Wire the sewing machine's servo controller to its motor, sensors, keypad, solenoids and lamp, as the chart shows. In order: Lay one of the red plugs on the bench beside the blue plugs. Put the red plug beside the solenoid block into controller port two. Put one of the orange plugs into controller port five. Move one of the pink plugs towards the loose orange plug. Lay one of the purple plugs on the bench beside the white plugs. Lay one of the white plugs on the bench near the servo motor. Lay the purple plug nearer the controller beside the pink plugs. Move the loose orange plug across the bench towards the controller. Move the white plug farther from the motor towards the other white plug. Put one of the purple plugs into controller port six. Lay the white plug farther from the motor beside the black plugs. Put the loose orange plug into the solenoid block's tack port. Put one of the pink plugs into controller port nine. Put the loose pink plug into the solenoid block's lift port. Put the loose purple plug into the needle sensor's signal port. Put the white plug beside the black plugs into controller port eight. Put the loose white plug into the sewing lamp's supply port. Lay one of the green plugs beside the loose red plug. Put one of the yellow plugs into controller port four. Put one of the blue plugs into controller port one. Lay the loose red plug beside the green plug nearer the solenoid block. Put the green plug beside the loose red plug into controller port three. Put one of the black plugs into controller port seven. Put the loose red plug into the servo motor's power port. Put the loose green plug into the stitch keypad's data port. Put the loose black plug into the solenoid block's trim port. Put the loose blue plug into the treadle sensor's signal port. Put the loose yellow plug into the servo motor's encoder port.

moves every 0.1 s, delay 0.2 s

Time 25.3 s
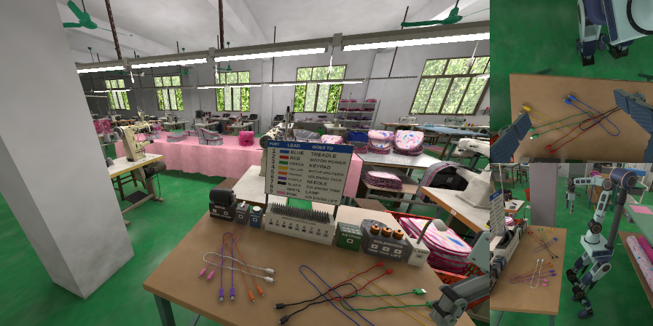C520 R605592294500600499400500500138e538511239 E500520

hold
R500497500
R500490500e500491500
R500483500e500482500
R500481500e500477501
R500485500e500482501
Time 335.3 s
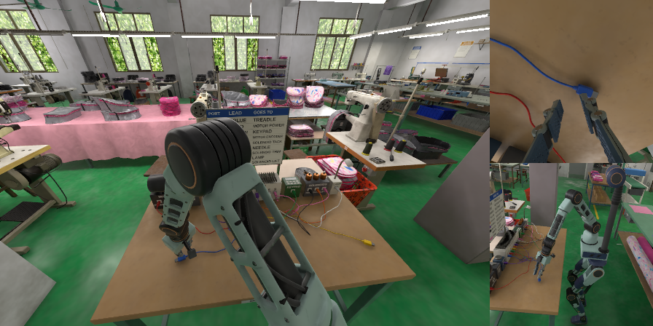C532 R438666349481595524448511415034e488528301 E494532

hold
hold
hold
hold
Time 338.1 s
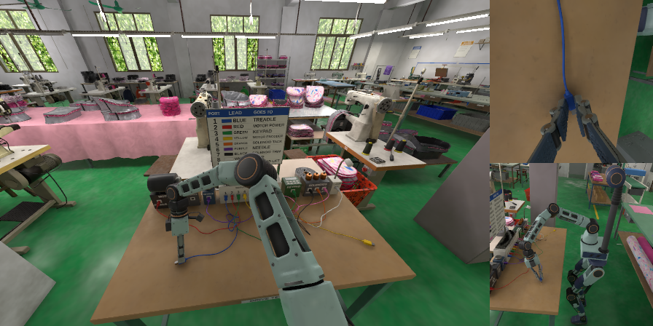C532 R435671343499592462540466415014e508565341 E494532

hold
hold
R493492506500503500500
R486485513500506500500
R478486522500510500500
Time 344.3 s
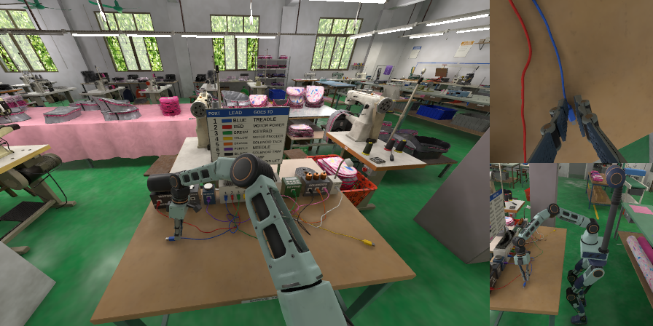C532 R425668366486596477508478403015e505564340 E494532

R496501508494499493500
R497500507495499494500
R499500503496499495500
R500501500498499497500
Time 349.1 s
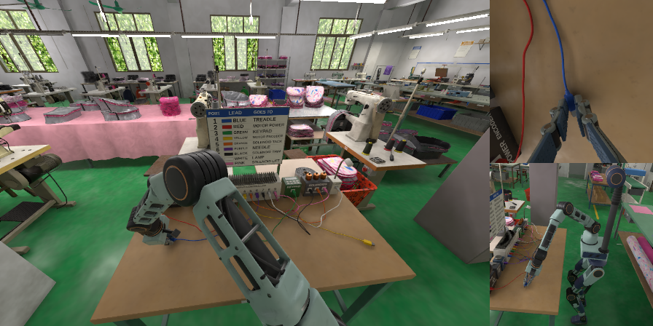C532 R416671361496591542509542410014e474545306 E494532

R501504496512500500500
R501504498508501500500
hold
hold
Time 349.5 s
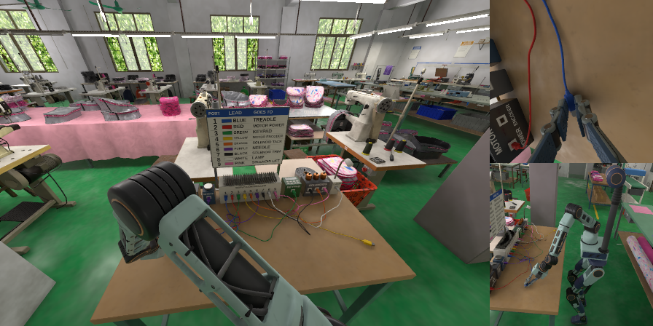C532 R416672359494580559508560420014e466545295 E494532

hold
R500501501496500499510
R500499501494500499504
R499499501494500500500
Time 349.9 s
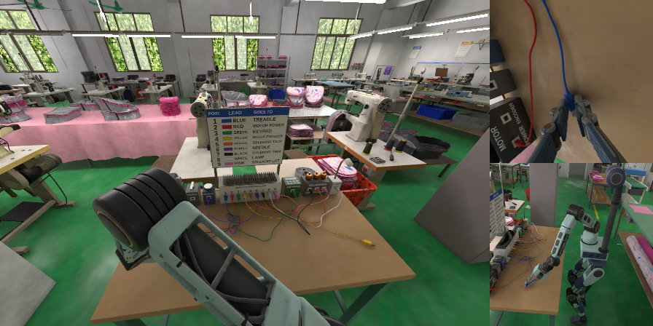C532 R416672359494578562507562422014e464545293 E494532

R499500499494500500500
R499499498494500499500
R501499498493500499500
R501500496492500499500
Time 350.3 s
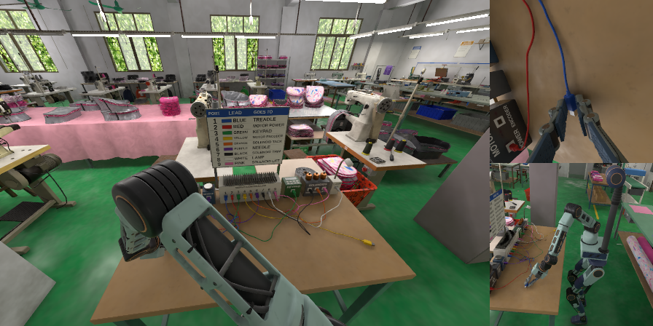C532 R416672359495584554508554416018e469544299 E494532

R500500497491500500500
R499500498491501500500
R500499498491500499500
hold
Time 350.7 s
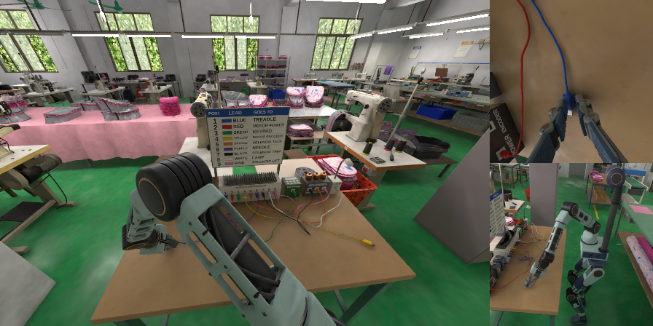C532 R416671357496589545509545411018e473544305 E494532

R500499500498500500500
hold
hold
R500492501499500501500
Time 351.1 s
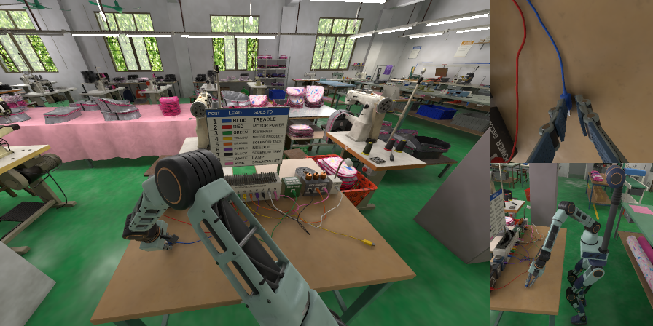C532 R416671357497593538509538408018e476545309 E494532

R500485501496500503516
R502485504490501508500
R503491507484503512500
R503492510482504515500
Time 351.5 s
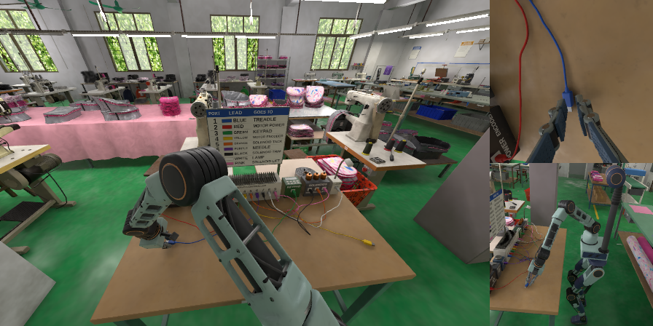C532 R416668357495593535508536407021e479543311 E494532

R502492510481504517500
R502492509484504516500
R502493508488504513500
R500496504493502507500
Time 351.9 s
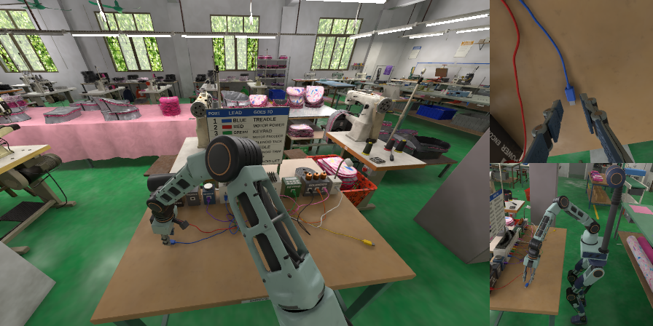C532 R417664360477597512498512401034e498544325 E494532

R500499501497501503500
hold
hold
R501509499
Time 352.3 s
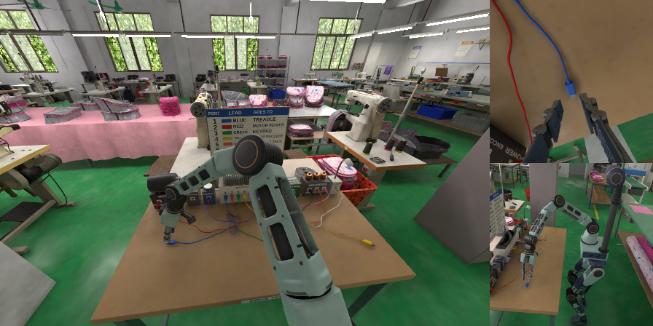C532 R418663362466594502494500400034e508548332 E494532

R502518499
R502521499
R502518499
R501516499
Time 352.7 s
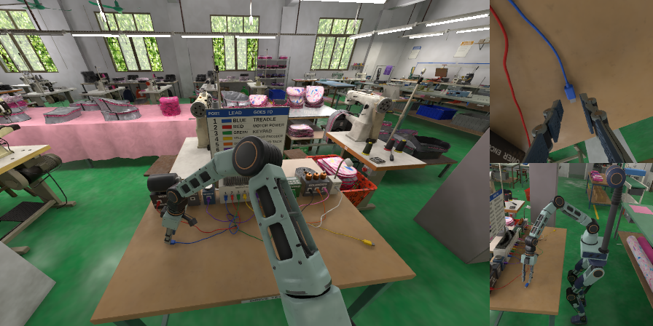C532 R418666362466594502494500400034e508549333 E494532

R501514500
R500509500
hold
hold
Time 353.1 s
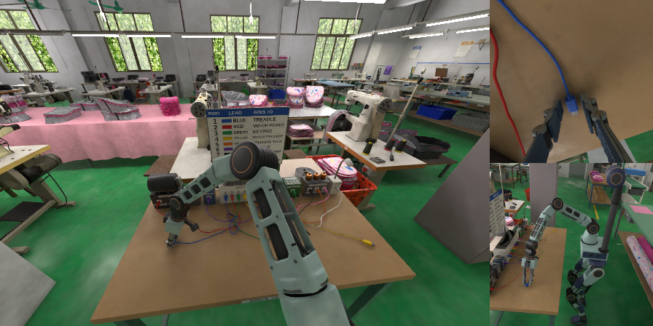C532 R419674362465594502494500400034e506553335 E494532

R500501500
R500500500500500499490
R499500500500500500466
hold
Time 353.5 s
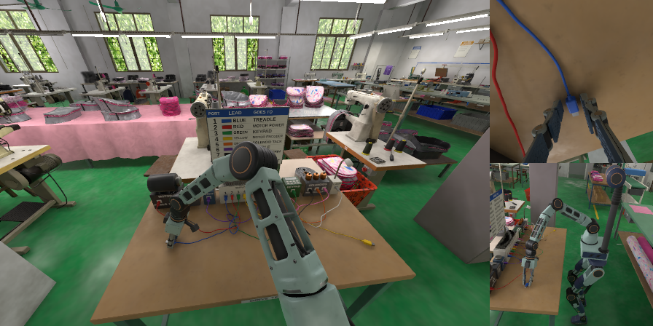C532 R419674362466594502494500400034e506553335 E494532

hold
hold
hold
hold
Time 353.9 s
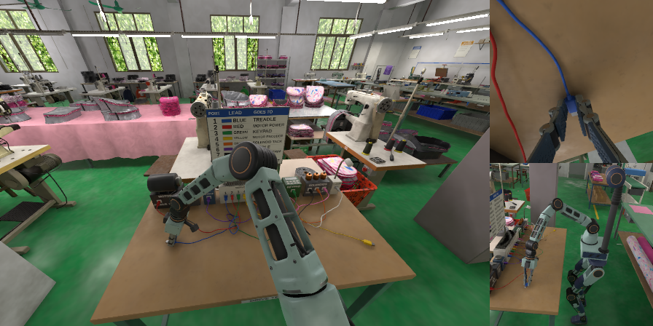C532 R419674362466594502494500400017e505553334 E494532

hold
R500485501500503500500
R501469502500507500500
R502459506499520499500
R503459511499533499500
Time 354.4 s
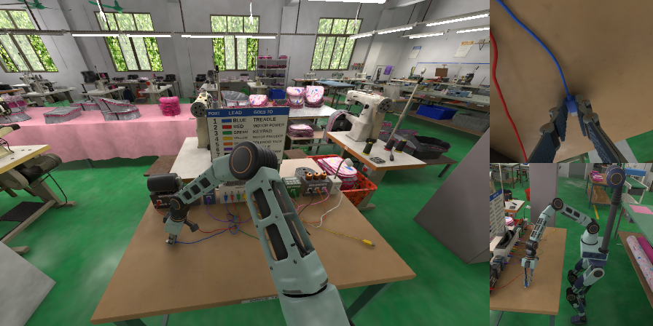C532 R419671362465594503492500400017e506551333 E494532

R505467518500540499500
R508475524500542500500
R511484529500543500500
R513490532501542499500
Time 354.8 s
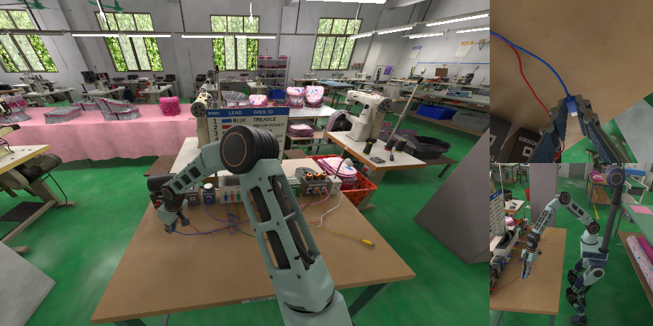C532 R420655367470594517451500413017e501536321 E494532

R511494538501542499500
R509500543501538499500e473519501
R506510544501528500500
R503518541501517500500
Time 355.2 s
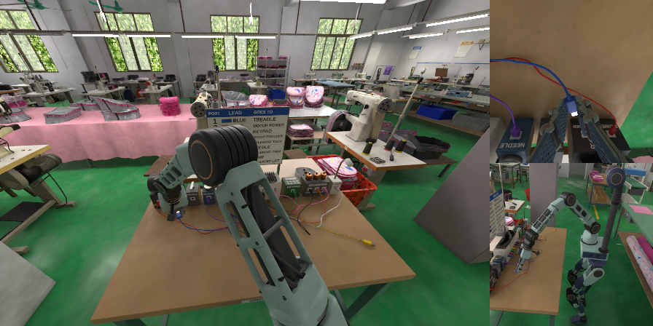C532 R425649381485594531409500458017e490535311 E494532

R500520531501509500500
R499518520
R499511510
hold
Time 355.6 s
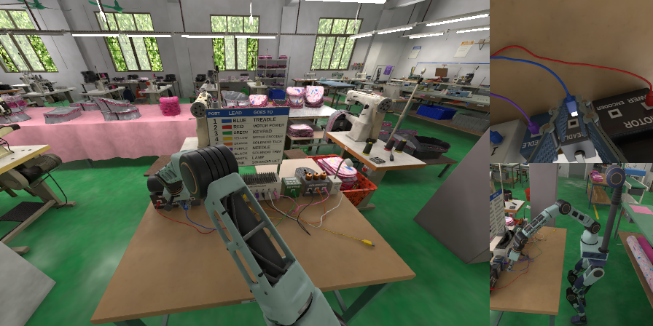C532 R426656398496594534401501488017e482550319 E494532

hold
hold
R505501512
R508502523
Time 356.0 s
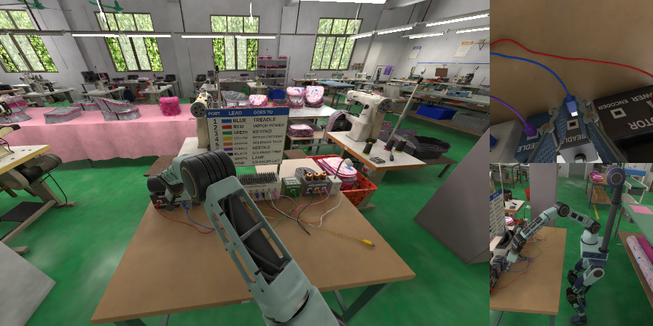C532 R426658400496594535401500488017e481550319 E494532

R507504522
R502504515
R499503510
R499502509
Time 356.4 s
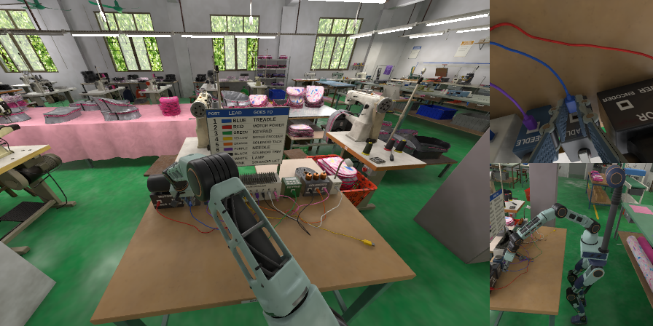C532 R429659407496594535401500488017e483556324 E494532

R499502511
R498500514
R498500515
R498500515
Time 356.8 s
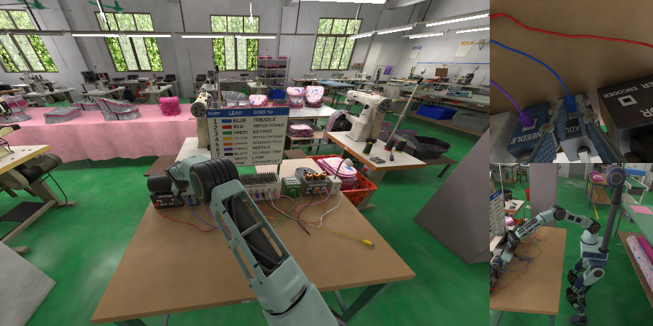C532 R428660411496594534401501488017e483559326 E494532

R499501513
hold
hold
R498500512
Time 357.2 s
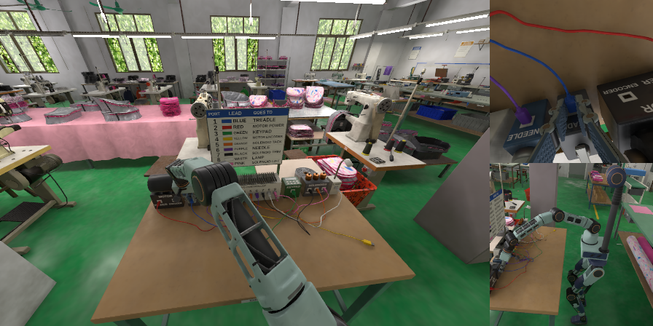C532 R428660413497594533401501488017e482563328 E494532

R498500514
hold
hold
R499500506
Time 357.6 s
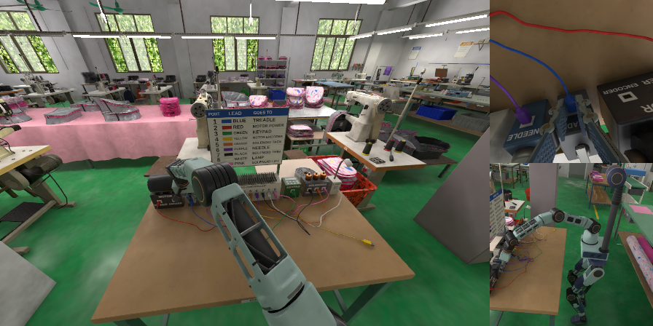C532 R428660414497595533401501488017e482563329 E494532

R500500499
R500499498502500501500
R500499498
hold
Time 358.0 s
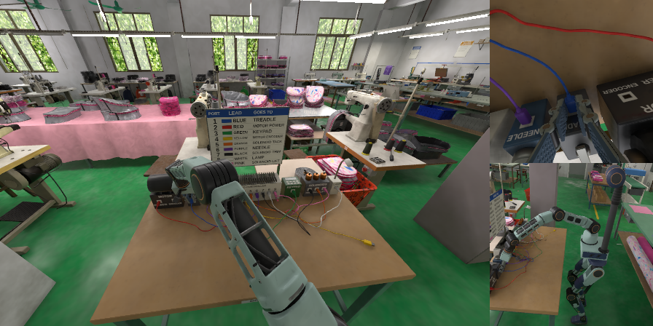C532 R428660412496594535401500488017e483560326 E494532

hold
R500499498500500500510
R500499498500500500509
hold
hold
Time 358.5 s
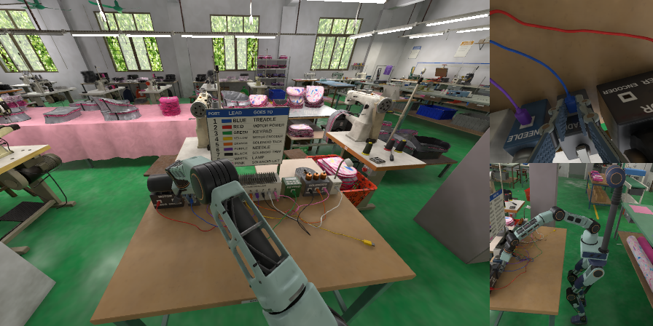C532 R428660412496594535401500488026e483560326 E494532

R500493497
R501481490
R508470483500502500508
R518467479500504500500
